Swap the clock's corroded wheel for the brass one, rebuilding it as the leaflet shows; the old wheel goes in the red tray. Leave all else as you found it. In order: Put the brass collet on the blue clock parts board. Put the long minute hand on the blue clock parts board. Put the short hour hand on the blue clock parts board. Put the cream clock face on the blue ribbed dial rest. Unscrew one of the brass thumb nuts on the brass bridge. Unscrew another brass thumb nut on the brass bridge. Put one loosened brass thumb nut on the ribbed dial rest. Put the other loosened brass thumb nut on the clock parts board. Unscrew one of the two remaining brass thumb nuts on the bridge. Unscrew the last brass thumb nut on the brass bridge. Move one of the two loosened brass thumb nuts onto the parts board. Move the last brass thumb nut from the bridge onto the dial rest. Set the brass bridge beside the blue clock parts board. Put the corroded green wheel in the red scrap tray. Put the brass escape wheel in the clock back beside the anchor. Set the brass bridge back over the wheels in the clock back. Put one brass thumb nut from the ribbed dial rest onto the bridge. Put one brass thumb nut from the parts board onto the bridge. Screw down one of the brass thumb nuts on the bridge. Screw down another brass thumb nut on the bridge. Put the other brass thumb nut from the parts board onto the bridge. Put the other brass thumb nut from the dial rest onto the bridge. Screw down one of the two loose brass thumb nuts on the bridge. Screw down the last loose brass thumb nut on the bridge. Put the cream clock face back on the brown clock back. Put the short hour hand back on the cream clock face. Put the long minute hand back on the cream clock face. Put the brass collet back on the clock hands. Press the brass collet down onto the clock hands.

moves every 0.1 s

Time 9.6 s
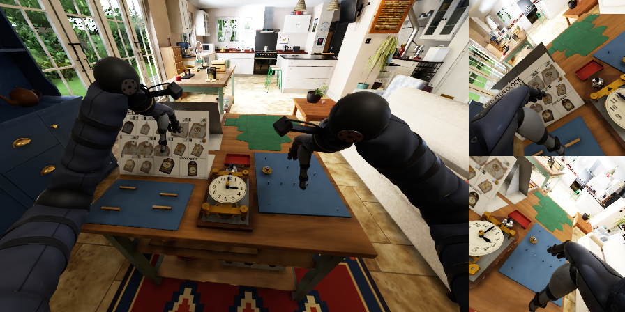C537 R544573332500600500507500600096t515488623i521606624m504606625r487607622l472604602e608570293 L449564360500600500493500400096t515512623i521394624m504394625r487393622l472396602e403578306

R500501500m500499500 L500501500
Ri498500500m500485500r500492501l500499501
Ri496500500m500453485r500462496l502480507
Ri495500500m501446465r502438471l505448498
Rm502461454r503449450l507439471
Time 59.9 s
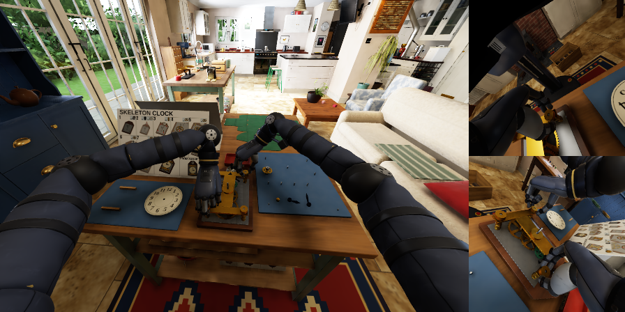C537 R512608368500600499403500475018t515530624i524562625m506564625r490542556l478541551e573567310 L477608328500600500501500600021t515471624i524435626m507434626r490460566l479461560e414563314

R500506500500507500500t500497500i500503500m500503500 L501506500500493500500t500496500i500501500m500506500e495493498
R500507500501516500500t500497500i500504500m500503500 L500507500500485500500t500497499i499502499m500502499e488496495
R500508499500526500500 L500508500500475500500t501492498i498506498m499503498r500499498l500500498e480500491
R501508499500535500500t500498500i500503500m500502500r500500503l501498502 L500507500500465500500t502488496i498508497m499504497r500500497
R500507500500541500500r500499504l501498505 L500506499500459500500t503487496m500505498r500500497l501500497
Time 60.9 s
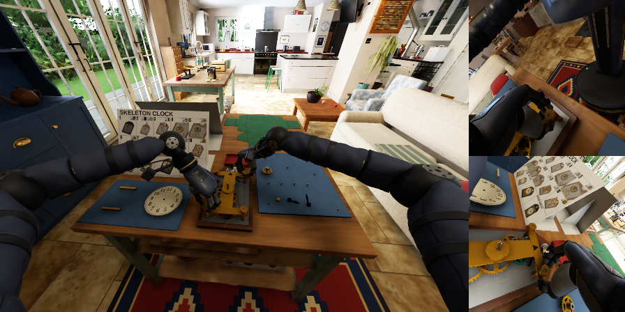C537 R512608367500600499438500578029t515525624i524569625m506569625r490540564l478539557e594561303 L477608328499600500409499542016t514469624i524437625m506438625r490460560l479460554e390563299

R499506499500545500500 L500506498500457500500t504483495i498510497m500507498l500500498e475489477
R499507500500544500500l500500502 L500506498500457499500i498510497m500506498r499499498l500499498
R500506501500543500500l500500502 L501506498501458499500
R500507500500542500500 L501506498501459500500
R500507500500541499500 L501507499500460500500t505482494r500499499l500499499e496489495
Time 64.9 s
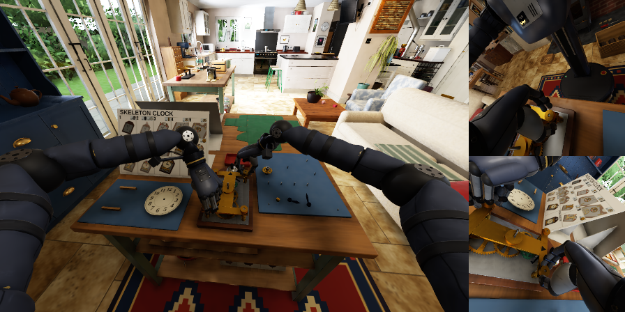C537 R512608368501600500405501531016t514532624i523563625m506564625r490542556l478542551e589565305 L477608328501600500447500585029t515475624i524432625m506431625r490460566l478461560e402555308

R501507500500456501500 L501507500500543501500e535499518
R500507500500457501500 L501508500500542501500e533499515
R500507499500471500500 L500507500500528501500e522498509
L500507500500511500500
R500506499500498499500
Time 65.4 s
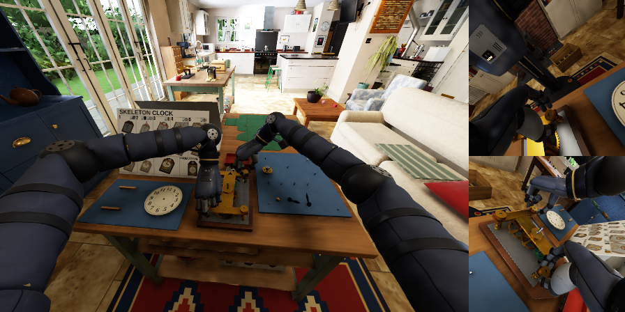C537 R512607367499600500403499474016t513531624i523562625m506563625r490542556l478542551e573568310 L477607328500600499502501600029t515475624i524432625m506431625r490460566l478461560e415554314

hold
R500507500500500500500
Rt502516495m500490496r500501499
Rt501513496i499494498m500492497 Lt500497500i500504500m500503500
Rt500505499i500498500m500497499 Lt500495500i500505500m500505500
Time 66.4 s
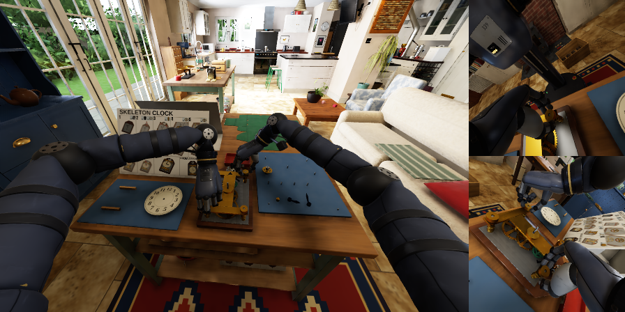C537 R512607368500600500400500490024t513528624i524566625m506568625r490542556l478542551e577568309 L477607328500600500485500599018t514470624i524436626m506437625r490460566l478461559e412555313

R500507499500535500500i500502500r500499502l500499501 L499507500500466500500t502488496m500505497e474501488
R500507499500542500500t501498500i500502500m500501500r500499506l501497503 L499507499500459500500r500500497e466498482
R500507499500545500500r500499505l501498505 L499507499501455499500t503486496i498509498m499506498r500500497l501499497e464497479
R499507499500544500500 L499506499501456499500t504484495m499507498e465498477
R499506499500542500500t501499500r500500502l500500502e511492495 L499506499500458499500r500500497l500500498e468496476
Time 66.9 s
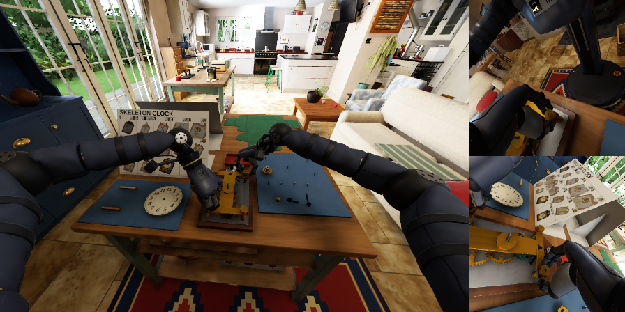C537 R512608368501600500421501562028t514526624i524568625m506569625r490540562l479539556e592565304 L477608328499600501421499562016t514469624i524438626m506439625r491460561l479460555e396554304

R499507499500542501500r500500502l500500502 L500507499500458499500t504482495i498510497r500500497l500500498e472495477
R500507500500544501500r500500502 L500507499500457500500m500507497l500500498e473493476
R500506500500545500500r500500502l500500502 L500507499500457500500r499499498l500499498e477486477
R499506500500543500500r500500502 L500507499501459499500e482481479
R499507500500539500500r500500502l501500502 L500507499501462499500e489481484
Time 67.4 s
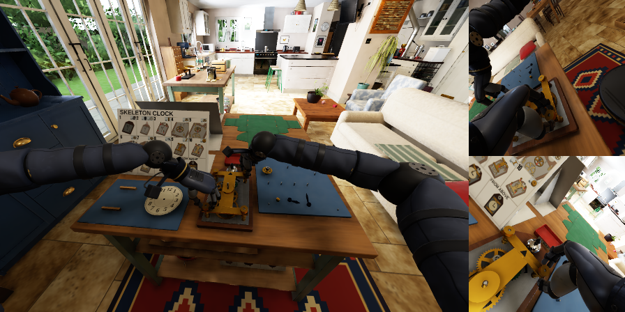C537 R512608367499600500481500598028t515525624i524568625m506569625r490540565l478539559e589562305 L477608328499600500400499496015t514469624i524438626m506439625r490459558l479460552e384549293

R500507500500536499500 L500507499500464500500t504482494r500499498l500499499e493485489
R500507501500536499500 L501507498500465500500
R500507500500535499500 L501507498500466500500e499499498
R500507499499535500500 L501507498500467500500t505482494r500498499e501514503
R500507500499535500500 L501507498501466500500e502523507
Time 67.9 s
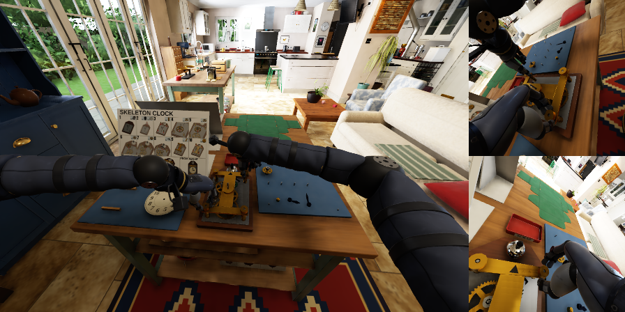C537 R512608368499600500544500590028t515525624i524568625m506569625r490540566l479539560e575562310 L477608327500600499422500437015t513469624i523438626m506439625r490458556l478459551e382547290

R500508500499541499500 L501507499501459501500e512529517
R499508499499549499500e451491505 L502507499501451501500e524523528
R499508499500551499500e448483504 L502507499501449500500e534511533
R500506500500549499500e451490499 L502507499501452500500e541497534
R501506500500535500500 L502507499501465501500e533492526
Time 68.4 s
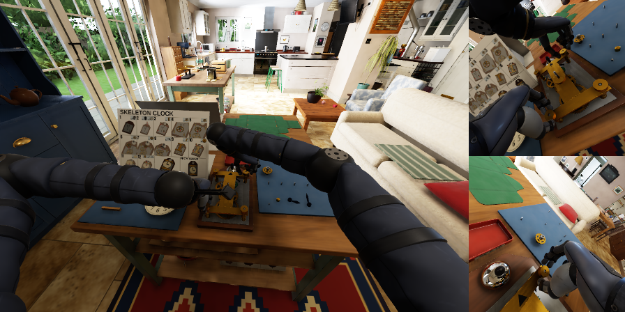C537 R512608368500600500598500519028t515525624i524568625m506569625r490540566l479539560e551558312 L477608327501600500501500400015t514469624i523438626m506439625r490457556l478459551e394555303

R501507499500515500500 L502506500501484501500
R501507499500503500500 L502506500500496501500
hold
Rm500499500 Lt505483495m500506498
Rt500503500i500496500m500495500 L502507500500501501500t502492498i499505499m500503499
R501507500500499500500 Lt500501500i500499500m500499500
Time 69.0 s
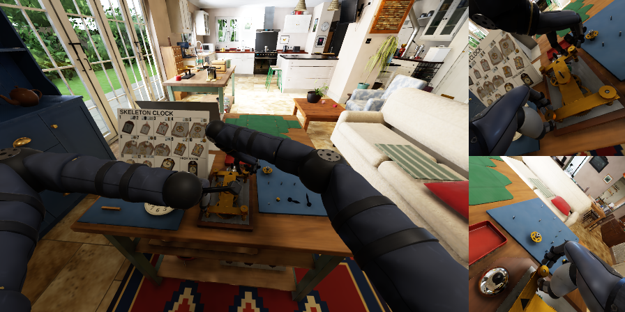C537 R512607367500600500599500512028t515525624i524568625m506568625r490540566l479539560e547558311 L477607327500600500509500400016t514469624i523438626m506439625r490457556l478459551e398553306

R501507500500498500500t500503501i500496500m500495500 L502507500500503501500t500502500i500498500m500499500
R501507500500496500500t500503501i500496500m500495500 L502507500500505501500t500503500i500497500m500497500
R500507500500488500500t500504500i500496500 L501507500500512500500t501503500i500496500m500497500
R500507500500478500500t500502500i500499500m500499500e521494502 L500507500500522500500t501504500i500495500m500495500r500502502l500501501
R500507500500465500500t501509497i499497499m500497498r500500499l500500498e533483501 L499507499500534500500t501502500i500497500r500501504l500501503
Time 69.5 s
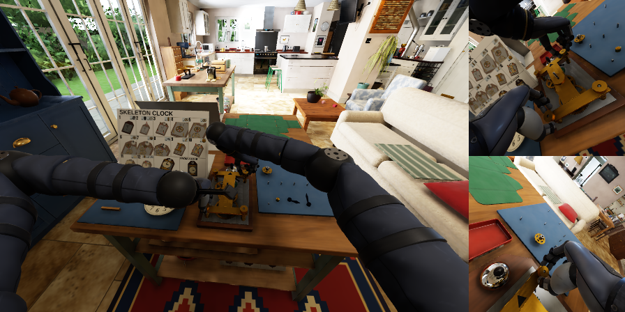C537 R512608368500600500595500530019t515528625i524563626m506562626r490540566l479539560e552558312 L477608327500600500490500400026t514474624i523432626m506434625r490457556l478459551e394554302

R500508500500454501500t501516495i499494498m499494497r500500497l500500497e544480499 L499508499500546501500t501501500r500502507l501503504e465498469
R501508499500451501500t501517494i499493497m499492496e548488496 L499508500500549500500l501501505e472485470
R501507500500455500500t501517494i499492497m500492496r500500497l501500497e544499495 L500506501500545500500r500500504e481475477
R501507500500460500500t500516495r500500497e538502494 L500506501500540499500r500500502l500500503e490482485
R501506500500463501500m500492497r500500497l501501498e535501492 L500506501500537499500r500500502e495494493
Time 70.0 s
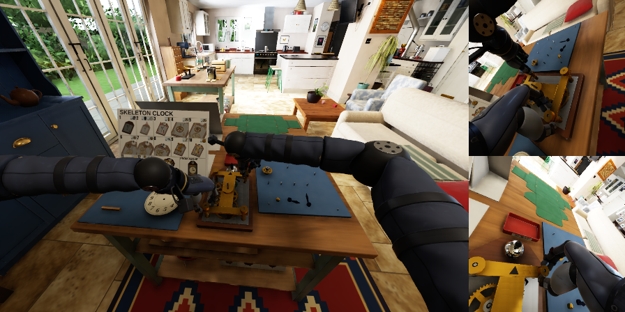C537 R512608367500600500543500590016t516531624i524563625m506561625r490540562l479539556e574553310 L477608327499600500422499438029t515475624i523431626m506431625r490459564l479461557e382547290

R500506500500463501500r500500497l500500498e534502491 L499506501500536499500l500500502
R500507500500463501500e530503491 L500507500500536500500r500501501
R500507500500464501500r500501497l500500498e528503490 L500507500500537500500r500501501
R500507500500462500500e525504490 L500507500500539500500
R500507500500459500500e523506490 L500507501500541500500
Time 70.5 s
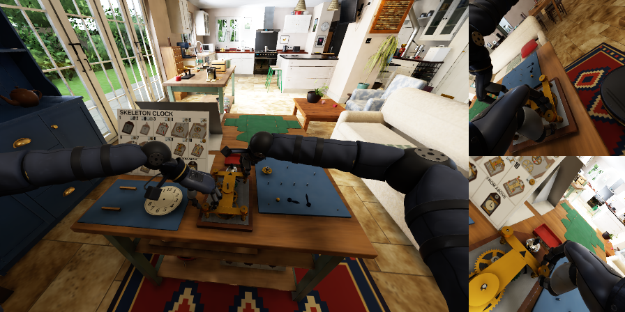C537 R512608368500600500476500597016t515532624i524563625m506562625r490541558l479539553e589554305 L477608328499600501400499501029t515475624i523431626m506431625r490460566l478461559e384550293

R500507500500458501500t500515495r500501499l500501499 L501507500500543500500
R501507500499458501500 L501507500500542500500e526507524
R501507499500459501500 L500508500500540500500e526504522
R500507499500460500500r499501499l500501499 L500507500500540500500e529502522
R500506500500459500500e486524506 L500507499500541501500e533503523
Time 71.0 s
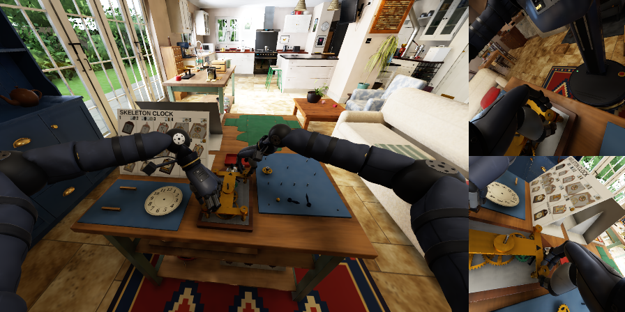C537 R512608368500600500416500554016t515532624i524563625m506562625r490542557l478541551e593560303 L477608328500600501428500570029t515475624i523431626m506431625r490460566l478461559e397554304

R501506500499457500500e475532509 L501507500500542501500e533502521
R501507499499456500500e466525511 L501507500500543501500e534499519
R501507499500455500500 L501508500500544501500e535500517
R501506499500462500500 L500507500500538501500e530498513
R501506499500479500500 L500507499500521501500
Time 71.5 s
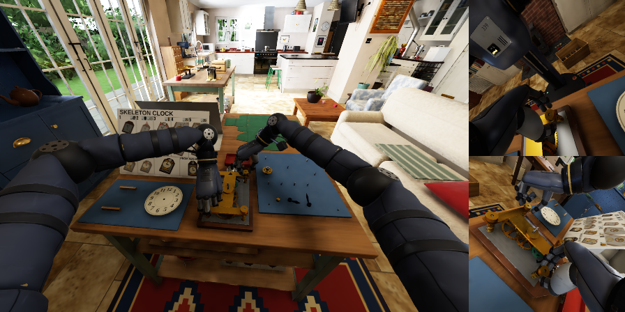C537 R512608368500600500401500486016t514532624i524563625m506562625r490542556l478541551e575568309 L477608328500600500491500600029t515475624i523431626m506431625r490460566l478461559e414554314

R501506498500493500500
hold
hold
R501507499t501509498i499495499m500494498 L501507499501499500500t500496500i500507499m500505500
R501507499501502499500t500501500i500499500m500499500 L500507499501498500500
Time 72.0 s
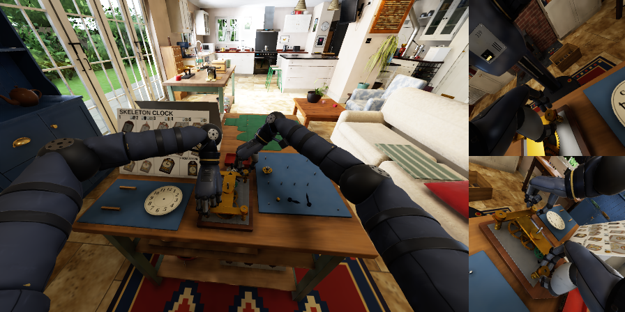C537 R512607368499600499403499474016t514531624i524563625m506562625r490542556l478541551e573568310 L477607327500600500502500600026t515474624i524433626m506432625r490460566l478461559e415553314

R500507499501504499500t500499500i500501500m500501500 L499507499500496500500t500496500i500506500m500505500
R501507499500507499500t500498500i500503500m500502500 L500507500500493500500t500496500i501500500m500505500
R501507500500516500500t501497500i500504500m500504500 L500507500500485500500t501500500i500501500m501500500
R500508500500526500500 L500507500500475500500t501494498i499505498m500502498r500500499l500500499
R501508500500536500500 L500507499500464499500t501488496i498508497m500506497r500500497l501500497e472501487
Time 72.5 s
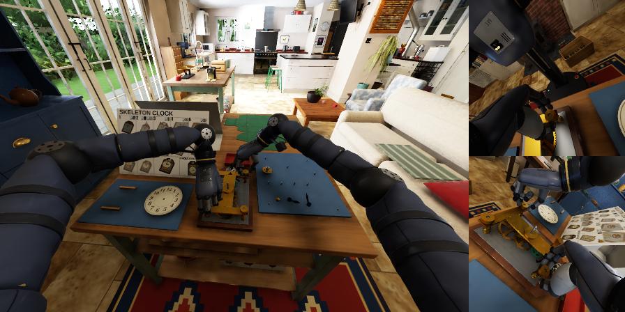C537 R512607368500600500400500491023t514528624i524567625m505566626r490542556l478541551e580569308 L477607328499600500484500599020t515471624i524436626m506437626r490460566l478461559e410554312

R500507499500543500500t500499500m500502500r500499502l500499502 L500507499500458499500i499507498e466498482
R499506498501545500500t501498500i500501500r500498506l501498505 L499507499500456499500t502488497r500500497l501499497e465496479
R499506498500543500500l500499504 L500506499500457500500t503486496i499507498r500500497
R500506500500542501500m501501499 L500506499500458500500t503484496i499508498m499506498r500500497l500500498
R499507500500543501500r500500502l500500502 L500507499500458499500t503482495r500500497l500500498
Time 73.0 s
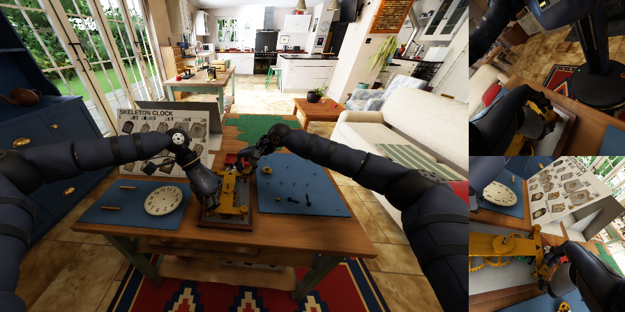C537 R512607368501600500422501563028t515526624i524568625m506569626r490540562l478540555e593565303 L477607328499600500420499560017t514470624i524438625m506439624r490460561l479460555e393553302

R499507499500544500500r500500502 L500507499501457499500l500500498e474491476
R499506499500544500500r500500502l501500502e486497507 L500507499501457500500i498508497r500499497l500499498e478483477
R500507500500542500500r500500502l501500502e481500509 L500507498500460500500l500499498e484480481
R500508501500538500500r500500502 L501507498500464499500e490481485
R500507500500535499500l500500501 L501507499501466499500t504483494m500506497r499499499l500499499e494483489
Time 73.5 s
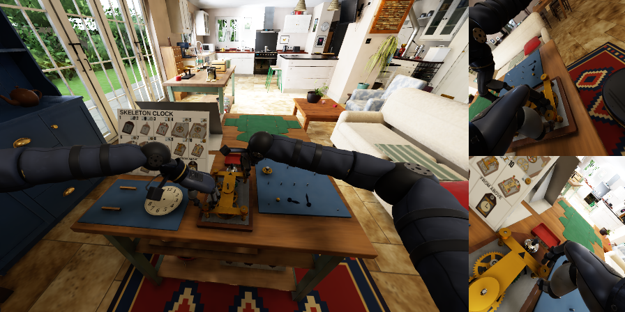C537 R512608368499600500495500600028t515525624i524568625m506569625r490540565l479539558e586563306 L477608328500600500402500482016t514470624i524438625m505439625r491459557l478459552e383546291

R500507499500535499500r500500501l500500501 L501507498501466500500e496490493
R500507500500535500500 L501507498500466501500e497502498
R500507500499535500500 L501507498500466501500t505483495r500498499e499515503
R500507500499535500500 L501507499501466500500e501524507
R500507499499540499500 L501507499501461500500e510522515
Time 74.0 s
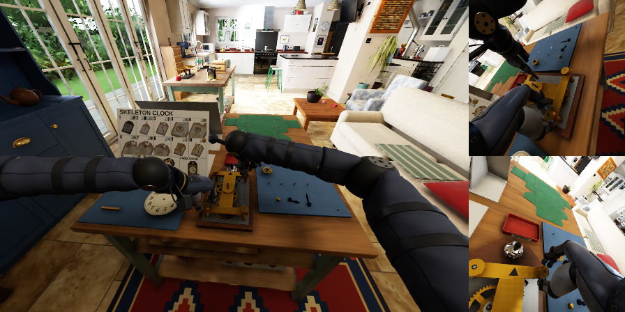C537 R512607368499600500556500583028t515525624i524568625m506569625r490540566l478539559e571562311 L477608327500600500431500428016t514469624i524438625m505438624r490457556l478458551e382549291

R499508499499546499500e453491504 L502507499500454500500e522512525
R499508499500548500500e451481503 L502507499500451501500e534503533
R501506500500547500500e454487501 L502506500501453501500e540498534
R501506500500537500500 L503506500501463501500e536498528
R500507500500519499500 L502506500501481501500
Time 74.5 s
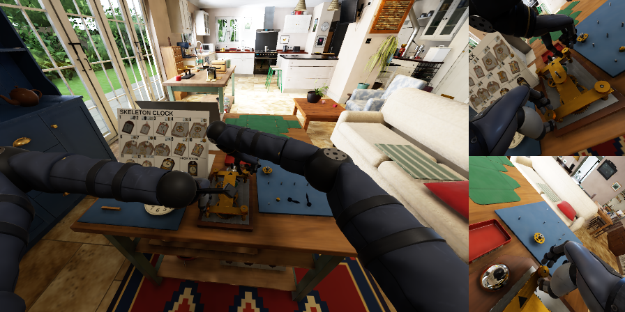C537 R512607368499600500599501517028t515525624i524568625m506569625r490540566l478539559e548558312 L477608327501600500504500400016t514469624i524437625m505438624r490457556l478458551e397551304

R500507499
R502507499500500500500 L502506500
hold
R501508500 L502506500500500501500
L502506500
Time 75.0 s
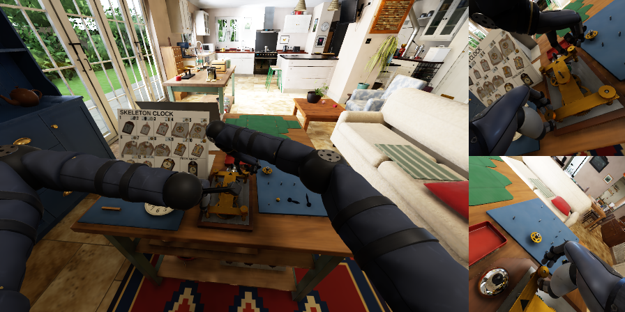C537 R512608368500600500599500512028t515525624i524568625m506569625r490540566l478539559e547559312 L477608327500600500509500400016t515469624i524437625m505438624r490457556l478458551e399552306

hold
Rt500504500i500495500m500496500 Lt502491498i499506499m500504499
R500507500 Lt500499500i500501500m500501500
R500507500500498500500i499495500m500496500 L502507500500502500500t500501500i500499500m500499500
R500507500500496500500t500503500i499496500m500496500 L501507500500505501500t500502500i500497500m500497500
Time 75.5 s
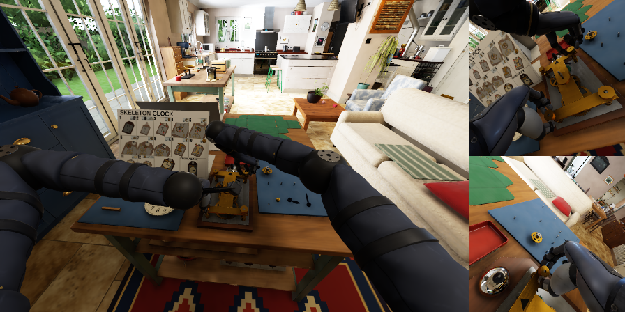C537 R512608368500600500599500514021t515529624i524564626m506565625r490540566l478539559e547559312 L477608327501600500508500400020t514471624i524436625m505436625r490457556l478458551e399552306

R500507500500490500500t500499500i499500500m500496500 L501507500500511501500t501503500i500496500m500496500
R500507500500480500500i500499499m500501500 L500507500500520501500
R500507500500469500500t501507498i500495498m500499499r500500499l501500499 L500507500500530500500r500501501l500500501
R500507499500459500500t501513497i499493498m500496498r500500497l501500497 L499507500500541500500t500502500i500499500m500499500r500502504l501502503e466499471
R501506499500454500500t501511498 L499507500500547500500i500499500m501499500l500501503e470494470
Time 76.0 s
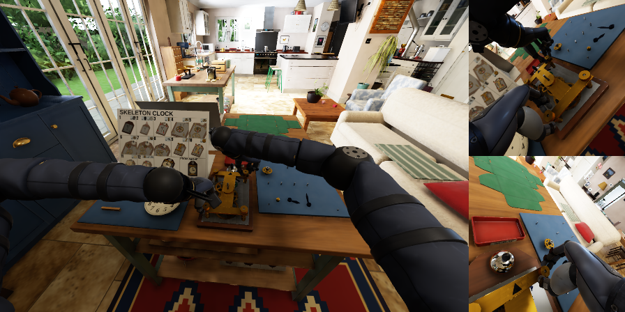C537 R512608368500600500578500562017t516530624i524562625m507563624r490540564l479539557e559557312 L477608327499600500456499410026t514474624i524432626m505433625r490459558l478459553e388552297

R501506499500456500500t500511497r500500497l501500497 L500506500501544499500m501499500r500501506l500502505e477494475
R502507499500460501500t499512496i499492498m499494498r500500497 L500506500500539499500t501501500m501499500l500500503e487486483
R501507500500463501500t499514495i499491497l500500498 L500507500500537500500m500499500r500500504l500500503e495484491
R501506500500464500500t499515495i499490497m500493497r500500497l500500498 L500506501500536500500r500500502e497493496
R501506500500464500500m500493497l500500498 L500507501500536499500r500500502e500503501
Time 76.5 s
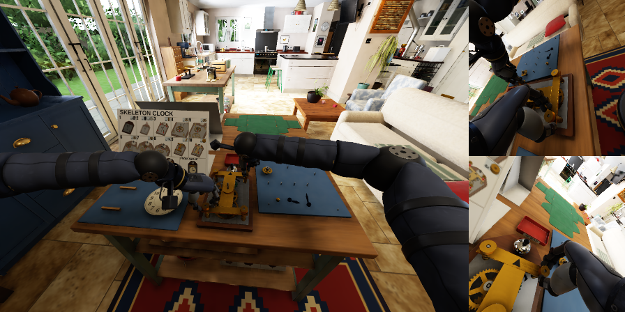C537 R512608368501600500518500598016t516531624i524562625m506563624r490540560l479540554e579555309 L477607327499600500408499460029t515475624i524432626m506431625r490459564l478460558e382546290

R501507500500464501500m500492497r500501497l500501498 L500507501500536499500l501500501
R502506500500462501500l500501498e528502489 L500507501500538500500r500500501
R502506500500459501500 L500507500500540501500
R501507500500458500500r500501499l500501499 L501508499500542500500l500501501
R501507500500458501500 L501507499500542500500
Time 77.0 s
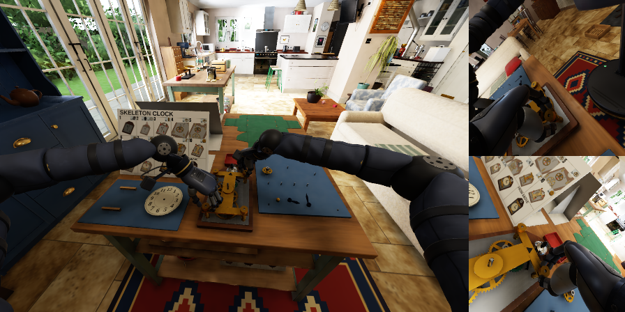C537 R512608367501600500447500585016t516531624i524562625m506563625r490541557l478541551e592557304 L477608327500600500405500531029t515475624i524432626m506431625r490459566l479461559e387552296

R501506500499459501500e507506497 L500507500500541500500e526507523
R502506500499460501500r500501499e499507501 L500507500500540500500e529502523
R501506501500459500500e491515504 L501507500500541500500e530502522
R501506501500458500500e481528507 L501507500500542501500e533502522
R501506501500457501500e470530510 L501507500500542501500e534501519
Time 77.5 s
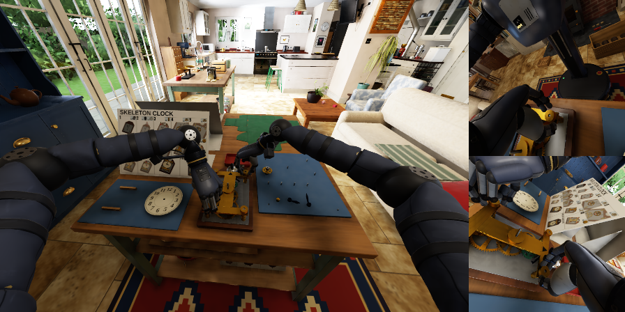C537 R512608368501600500405501533016t516531624i524562625m506563625r490542556l478541551e590565305 L477607328500600500446500584029t515475624i524432626m506431625r490459566l478461559e402555308

R502507501499456501500 L501508500500543501500e535498518
R501507500499457500500 L500508500500543501500
R500506500499470500500 L500507500500530501500
R500506500499487500500
R500506500500497500500 L500507500501502500500
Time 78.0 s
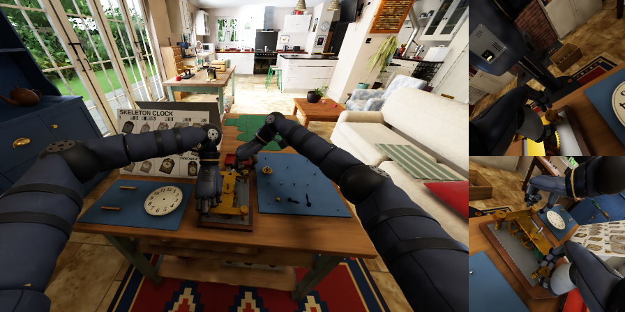C537 R512608368500600500403500474016t516531624i524561625m506563625r490542556l478541551e573568310 L477607328500600500501500600029t515475624i524432626m506431625r490459566l478461559e415555314

hold
Rt499513496i498492497m500493497r500501499 Lt500498500i500503500m500502500
Rt500505499i499497499m500497499 Lt500496500i500506500m500505500
R501507500500501500500t500499500i500501500m500501500r500499500 L500508500500499500500t500496500
R501507500500503500500t500498500i500502500m500502500r500499500 L500508500500497500500t500496500i500505500m500505500
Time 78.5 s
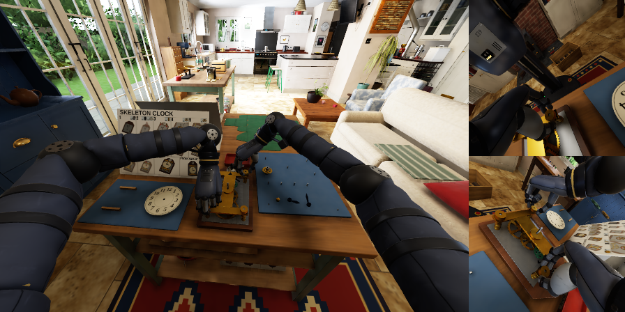C537 R512608368500600500403500475019t516530624i524563625m506565625r490542556l478541551e573568310 L477608328500600500500500600020t515472624i524436626m506436625r490459566l478461559e415555314

R500507500500506500500t500497500i500503500m500503500 L500507500500495500500t500496500i500501499m500504500
R500507500500514500500t500497500i500503500m500503500 L500507500500487500500t500499500i500502499m500501500
R500507500500524500500 L500507500500476500500t501493498i499506498m500503498r500500499l501500499
R501507499500534500500i500503500r500498502l500499501 L499507500500466500500t502488496i499509498m500505497r500500497l501500497e473499487
R500507499500542500500t500499500r500499506e536496488 L499507500500459500500t502487496m500506497e467497483
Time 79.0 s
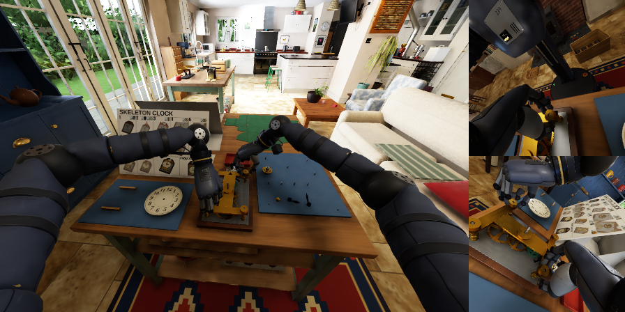C537 R512607368500600500401500517026t515527624i524567625m507568625r491541557l478541552e583569307 L477607328500600501461499592017t514470624i524438625m506438625r490459564l479461557e407555311

R500507499500545500500t500499500l501498505 L500507500500456500500t502486496i498508498r500500497l501500497e464497479
R499506499500544500500t500498500m500501500r500500503 L499507499500456499500t503485495i498509497m499507497r500500497e466497478
R499508499500542501500r500500502e512494495 L499507499500458499500t503484495i498510497l500500498
R499507499500542501500r500500502l500500502 L500507499501459499500r500500497l500500498
R500507499500544500500l500500502 L500507499501457500500t504484495l500499498
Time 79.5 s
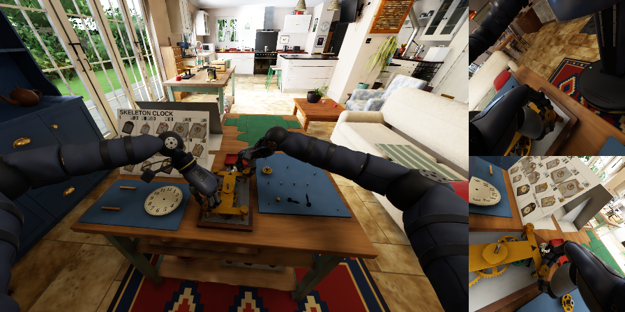C537 R512608367500600500443500582029t515525624i524568625m507569625r491541563l479539557e593565303 L477608328499600501407499536016t514470624i524438625m506439624r490460559l479461554e391553300

R499506500500545500500r500500502 L500506499500456500500r500499497l500499498e476485476
R499507500500542500500r500500502l500500502 L500507499500459499500e483481480
R500507500500538500500 L500507499500463499500
R500507500500536500500r500500501 L500506498501465499500t504483495r499499499l500499499
R500507500500535499500 L501507498501466500500
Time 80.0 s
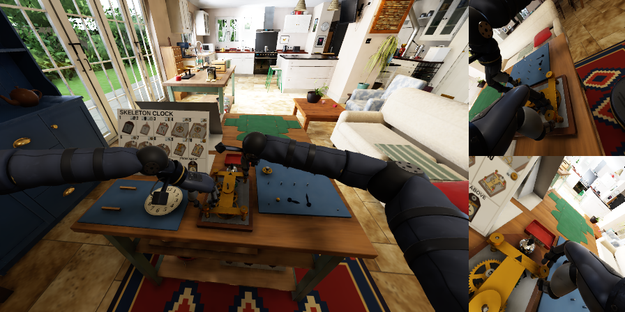C537 R512608368499600500512500599029t515525624i524568625m507569625r491541565l478539559e584563307 L477608328500600500406500466016t514470624i524438625m505439624r490458557l478459552e382546290

R500507500499535499500 L501507498500466500500e499493497
R500507500499535500500 L501507498500466501500r500499499l500499499e501508503
R500507500500535500500 L501507499500466501500e501520507
R500508499499540499500e461497507 L501507499500461500500e507530514
R499508499499547499500e452485505 L502507499501453500500e521525525
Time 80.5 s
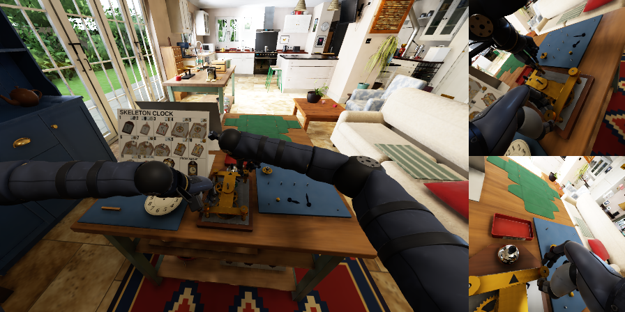C537 R512608368499600500573501569029t515525624i524568625m507569625r491541566l478539559e567563311 L477608327501600499448500415016t514469624i524438625m505438624r490457556l478458551e383551292

R499507500500551499500 L502507499501449501500
R501506500500549499500 L502507499501451501500
R501508499499538500500e461494498 L502507500501462501500t506483495e537494528
R501507499500519500500 L502506500501480501500
hold
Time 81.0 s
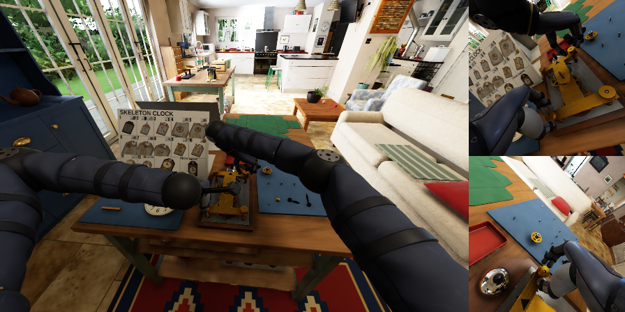C537 R512607368500600500599500512029t515525624i524568625m507569625r491541566l478539559e547559312 L477608327501600501509501400016t514469624i524438626m505438624r490457556l478458551e398553305

R501508499500500500500
hold
hold
Rt500506500i500496500m500495500 Lt503491497i499506498m500503499
R501507500500499500500t500508500 L502507500500502501500t500499500i500501500m500501500
R501507500500497500500t500503500i500496500m500495500 L502507500500504501500t500501500i500499500m500499500
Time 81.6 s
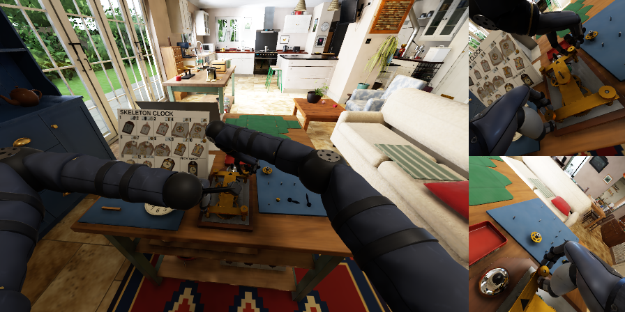C537 R512608368500600500599500513021t515529624i524565625m507565625r491541566l478539559e547559312 L477608327500600501508501400017t514470624i524438626m505438625r490457556l478458551e398553306

R501507500500493500500t500497500i500496500m500495500 L502507500500507500500t500502500i500497500m500497500
R501507500500484500500t500501500i500499500m500499500 L501507500500516500500t501503500i500496500m500496500
R500507500500474500500t500510498i499497499m500498499r500500499l501500499 L500507500500526501500t501503500i500496500
R499507500500463500500t501518495i499495498m499496497r500500497l501500497 L499507500500537501500
R500507499500454500500i499494498m499494497e545491499 L499508499499545500500i500497500m500499500r500500503l500501503e467495469
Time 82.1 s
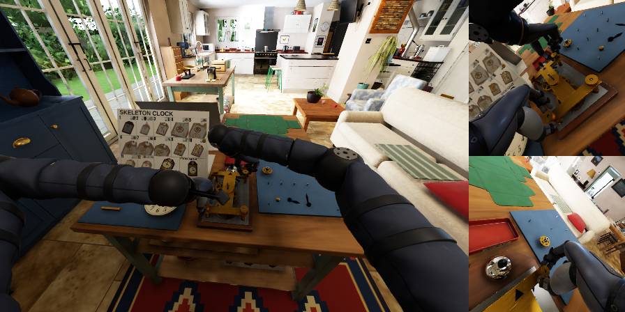C537 R512608368500600500587500548017t516530624i524563625m506563625r491541564l479539558e557557312 L477608327500600500471500404026t515474624i524433626m505434625r490457556l478458551e389554299

R502506499500453501500t500516495i499493498m500492497r499500497l501500497e546490496 L499507500500546500500i500498500m501498500r500501504e475492473
R502506500500458501500m500492497r499500497e543493494 L500506500500542500500r500503504l501502506e485487481
R502506500500461500500i499492498m500491497l500500498 L500507500500539500500r500501505l500501503e492483488
R501506500500462500500r500501497l500500498 L500506501500537499500r500501505l500500503e497488494
R501506500500463500500t499516495l500500498 L500506502500536499500r500500504l500500502
